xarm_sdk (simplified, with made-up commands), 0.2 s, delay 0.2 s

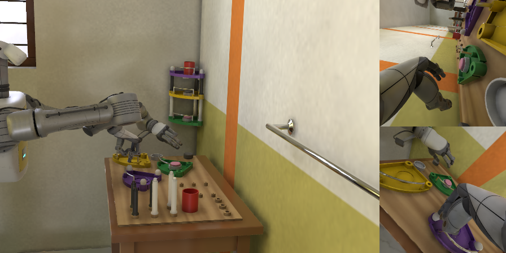R 520 174 79, 0 0 -100, 97 26 0, 0, tips 23 51 89, 19 55 136, 6 47 84, -11 44 78. L 753 334 90, 75 -31 -58, 5 90 -43, 64, tips 12 -11 134, 26 -91 136, 7 -90 136, -11 -43 72. Base. Camera 364 -1765 663, 20 95 -22, 98 -20 3
right.set_servo_cartesian([520.1, 173.9, 79.3, 179.8, 0.0, 104.8])
right.set_gripper_position(0)
right.move_thumb(22.9, 51.4, 89.4)
right.move_index(19.2, 55.0, 135.5)
right.move_middle(6.4, 47.5, 84.1)
right.move_ring(-11.3, 43.6, 78.0)
left.set_servo_cartesian([753.0, 333.9, 90.1, -143.8, 43.9, -156.1])
left.set_gripper_position(521)
left.move_thumb(12.0, -10.8, 134.2)
left.move_index(26.0, -90.7, 135.9)
left.move_middle(6.8, -90.4, 136.0)
left.move_ring(-10.8, -43.0, 71.7)
base.move(0.0, 0.0, 0.0)

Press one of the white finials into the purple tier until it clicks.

right.set_servo_cartesian([521.4, 173.7, 77.3, 179.8, 0.0, 104.8])
right.move_thumb(22.6, 47.6, 86.9)
right.move_index(18.7, 52.0, 134.3)
right.move_middle(6.3, 46.9, 79.8)
right.move_ring(-11.0, 43.1, 72.1)
left.set_servo_cartesian([753.0, 334.0, 90.1, -143.7, 43.9, -156.1])
left.set_gripper_position(523)
left.move_thumb(12.4, -10.3, 134.2)
left.move_index(26.0, -90.8, 135.9)
left.move_middle(6.8, -90.5, 136.0)
left.move_ring(-10.8, -43.0, 71.6)
